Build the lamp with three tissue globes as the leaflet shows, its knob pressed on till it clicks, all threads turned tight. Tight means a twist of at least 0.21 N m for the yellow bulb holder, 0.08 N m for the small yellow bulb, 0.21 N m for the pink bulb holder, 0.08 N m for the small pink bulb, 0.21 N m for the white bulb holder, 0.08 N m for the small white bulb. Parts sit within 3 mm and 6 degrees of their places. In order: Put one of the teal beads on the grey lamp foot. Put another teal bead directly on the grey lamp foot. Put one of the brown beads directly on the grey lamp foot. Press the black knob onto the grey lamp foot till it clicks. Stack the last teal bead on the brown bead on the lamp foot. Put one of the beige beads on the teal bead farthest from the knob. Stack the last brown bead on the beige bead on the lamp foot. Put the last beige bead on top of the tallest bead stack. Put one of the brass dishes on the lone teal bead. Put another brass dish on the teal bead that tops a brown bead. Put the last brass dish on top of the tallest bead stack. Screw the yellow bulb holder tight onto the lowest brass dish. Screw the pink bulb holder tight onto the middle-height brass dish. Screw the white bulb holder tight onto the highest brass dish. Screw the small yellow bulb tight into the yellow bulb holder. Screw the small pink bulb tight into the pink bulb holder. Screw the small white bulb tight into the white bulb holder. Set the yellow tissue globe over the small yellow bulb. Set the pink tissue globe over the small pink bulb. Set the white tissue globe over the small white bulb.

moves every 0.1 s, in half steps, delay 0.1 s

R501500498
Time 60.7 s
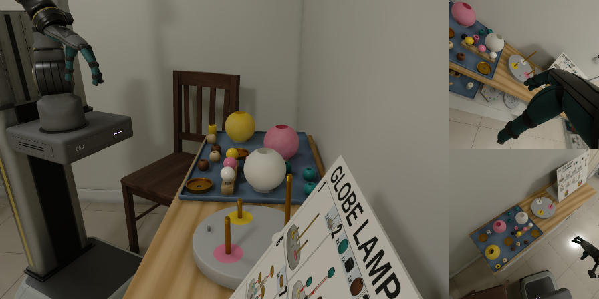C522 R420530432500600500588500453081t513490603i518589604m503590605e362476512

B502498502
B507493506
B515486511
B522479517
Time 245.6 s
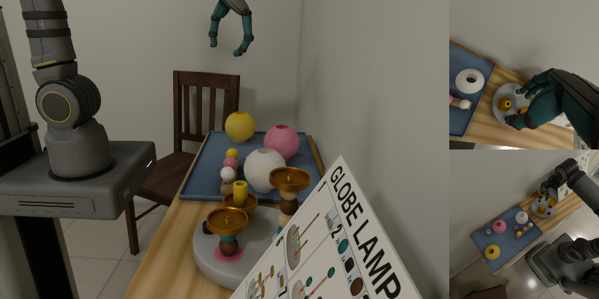C522 R501515416476597510588526461042t513512605i518567605m503567605e411475423

R519534562498456496500
R519534562500456496500
R520536560501454494500
R520540560501454494500
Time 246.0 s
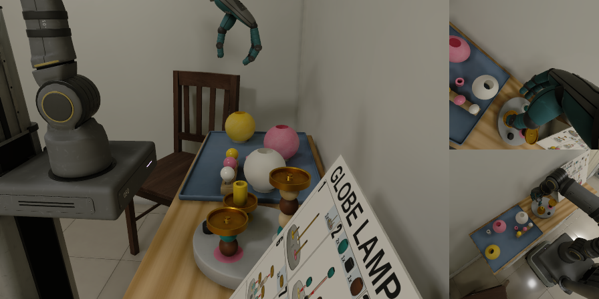C522 R504520425477597504596524483042t513512605i518567605m503567605e412475423

R520542560501454494500
R520542560500456496500
R520544558502456496500
R520546558502456496500
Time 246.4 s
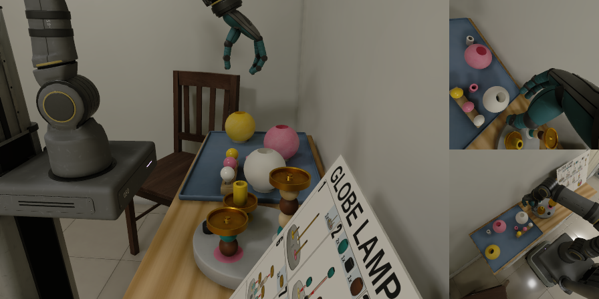C522 R508527436480598497597521511042t513512605i518567605m503567605e414475423

R520548556503454494500
R520550558503454494500
R520554556502454496500
R518556556502456496500
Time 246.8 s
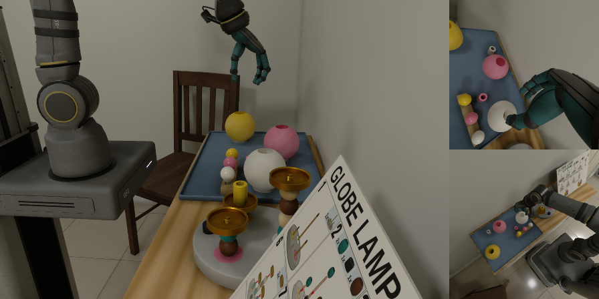C522 R511536447484598493591518538042t513512605i518567605m503567605e420475424

R517562550502456496500
R514568542504456496500
R509578527504454496500
R505586513504454496500
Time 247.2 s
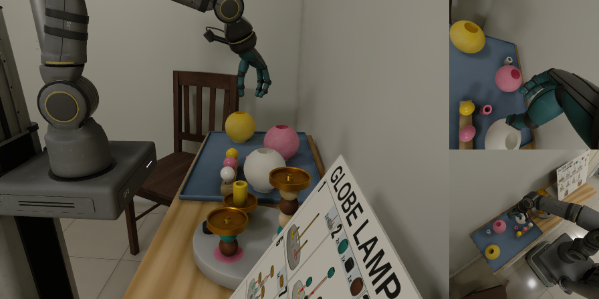C522 R515549457488599490575515564042t513512605i518567605m503567605e430477426

R500594500504454496500
R500596498504456496500
R498598498504456496500
R500598498504458496500
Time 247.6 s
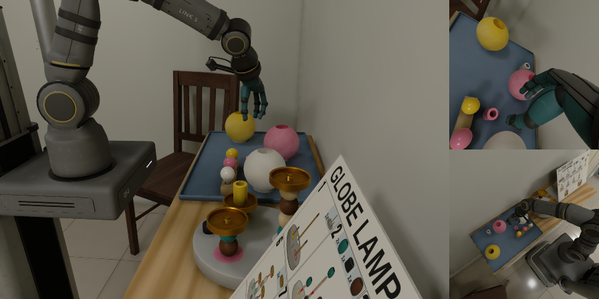C522 R515566458493599490554512583042t513512605i518567605m503567605e440480425

R498588496504468498500
R498572496502478498500
R498544496
hold
